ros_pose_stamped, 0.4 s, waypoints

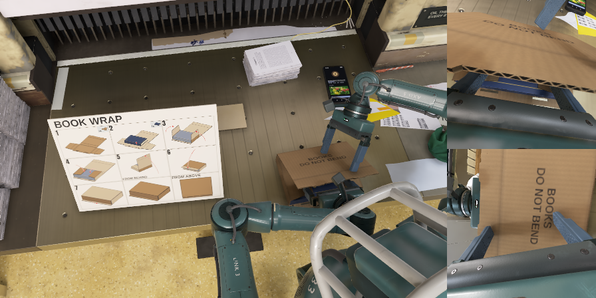R 358 -237 122, -46 55 -70, 85 3 -53, 108. L 323 -189 55, 69 -24 -68, -33 -94 0, 110. Base. Camera 103 246 1038, 42 -21 -88, -48 -87 -2
right_pose: {position: {x: 0.3584, y: -0.2372, z: 0.1216}, orientation: {x: -0.697, y: -0.603, z: -0.007, w: 0.388}}
right_gripper: {position: 0.1084}
left_pose: {position: {x: 0.3228, y: -0.1887, z: 0.0552}, orientation: {x: 0.904, y: -0.153, z: 0.394, w: 0.067}}
left_gripper: {position: 0.1098}
base: {forward: 0.0000, left: 0.0000, turn_left: 0.000}

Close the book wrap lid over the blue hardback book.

right_pose: {position: {x: 0.4265, y: -0.2258, z: 0.0839}, orientation: {x: -0.722, y: -0.599, z: -0.016, w: 0.345}}
right_gripper: {position: 0.1082}
left_pose: {position: {x: 0.3247, y: -0.1873, z: 0.0454}, orientation: {x: 0.909, y: -0.154, z: 0.383, w: 0.065}}
base: {forward: 0.0000, left: -0.0001, turn_left: 0.000}
